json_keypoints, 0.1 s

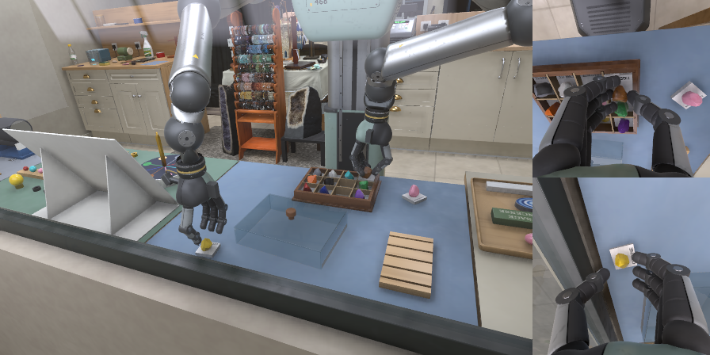R 659 -182 863, 0 -1 -100, -100 7 0, 33, tips 0 -26 145, 23 24 146, 0 25 147, -23 24 146. L 256 111 860, -1 -8 -100, 15 99 -8, 18, tips 0 17 144, 23 -10 145, 0 -18 147, -23 -12 145. Base. Camera 1168 245 1310, -80 -40 -45, -41 91 -9
{"right": {"points": [658.6, -181.5, 982.6, 685.5, -184.3, 862.7, 632.3, -180.5, 862.5], "thumb": [0.0, -26.2, 145.0], "index": [23.0, 24.2, 146.3], "middle": [0.0, 24.8, 147.0], "ring": [-23.0, 23.9, 146.3]}, "left": {"points": [257.3, 121.1, 979.8, 259.2, 130.0, 858.7, 253.5, 93.0, 861.7], "thumb": [0.0, 16.9, 144.3], "index": [23.0, -10.0, 144.7], "middle": [0.0, -18.3, 147.2], "ring": [-23.0, -11.5, 145.5]}, "base": [0.0, 0.0, 0.000]}

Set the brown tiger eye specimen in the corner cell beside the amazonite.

{"right": {"points": [658.6, -181.6, 982.6, 685.7, -184.4, 862.7, 632.3, -180.6, 862.5], "thumb": [0.0, -26.3, 144.9], "index": [23.0, 23.7, 146.5], "middle": [0.0, 24.7, 147.0], "ring": [-23.0, 23.7, 146.2]}, "left": {"points": [256.9, 116.0, 971.1, 257.9, 121.3, 850.7, 254.5, 98.8, 851.8], "thumb": [0.0, 10.4, 142.2], "index": [23.0, -9.7, 144.6], "middle": [0.0, -7.5, 143.4], "ring": [-23.0, -12.1, 145.5]}, "base": [-0.1, 0.0, 0.000]}
